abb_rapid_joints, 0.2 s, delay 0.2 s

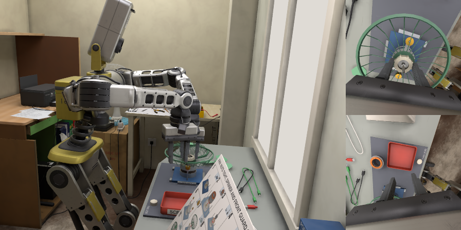R joints 113 57 -113 107 -79 82 112, 427 -264 176, 0 0 -100, -90 -43 0, 42. L joints 98 2 -110 78 -77 73 -11, 446 -43 104, 0 0 -100, -99 -10 0, 49. Torso joints 383. Base. Camera 544 -1234 579, -14 96 -25, 99 16 4
T_ROB_R: MoveAbsJ [112.6,56.7,-113.3,107.0,-79.3,82.4,111.6], vmax, fine, tool0;
T_ROB_R: g_MoveTo 41.8;
T_ROB_L: MoveAbsJ [98.4,2.3,-109.8,78.4,-77.2,73.0,-11.4], vmax, fine, tool0;
T_ROB_L: g_MoveTo 48.9;
Set_torso [383.0];
Set_base [0.0,0.0,0.0];

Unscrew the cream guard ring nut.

T_ROB_R: MoveAbsJ [112.6,56.7,-113.3,107.0,-79.4,82.4,111.6], vmax, fine, tool0;
T_ROB_L: MoveAbsJ [100.6,1.7,-112.8,78.9,-74.3,70.4,40.0], vmax, fine, tool0;
T_ROB_L: g_MoveTo 44.0;
